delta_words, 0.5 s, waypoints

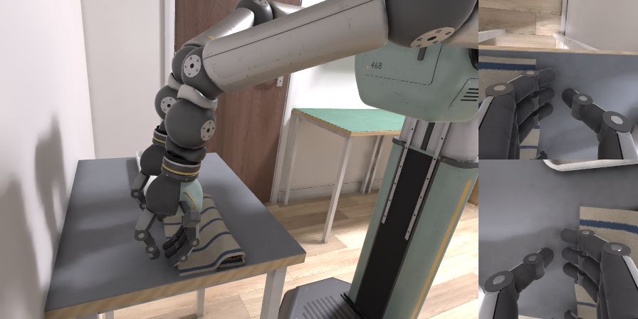R -155 346 554, -17 98 -7, 91 18 38, 8, tips 0 -14 145, 23 12 147, 0 11 146, -23 12 146. L -102 346 418, -16 98 -8, -91 -18 -38, 7, tips 0 13 145, 23 -12 147, 0 -12 146, -23 -12 147. Base. Camera 380, 3 36 93, 100 -9 0

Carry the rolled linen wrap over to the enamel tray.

R left 6 up 18 near 3 tipnear 1 tipleft 2 open 20t500491500i500511500m500511500r500511500 L left 5 up 18 near 2 tipleft 2 open 21t500510500i500489500m500489500r500490500 B500500500
